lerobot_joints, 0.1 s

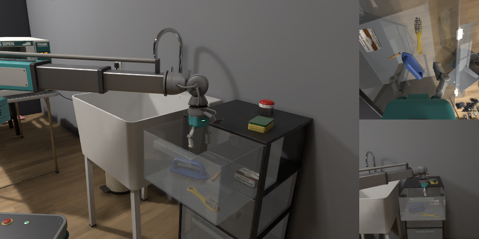R joints 97 200 177 -6 -85 49, -71 -868 862, -12 -8 -99, -57 82 0, 56. Torso joints 556. Camera -892 -804 1231, 94 1 -33, 2 -100 3
{"j1.pos": 96.5, "j2.pos": 200.4, "j3.pos": 177.4, "j4.pos": -6.3, "j5.pos": -84.6, "j6.pos": 49.1, "grip.pos": 80, "t1.pos": 555.5}

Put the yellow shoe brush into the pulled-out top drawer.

{"j1.pos": 96.6, "j2.pos": 200.9, "j3.pos": 177.9, "j4.pos": -6.0, "j5.pos": -84.8, "j6.pos": 49.0, "grip.pos": 80, "t1.pos": 583.6}
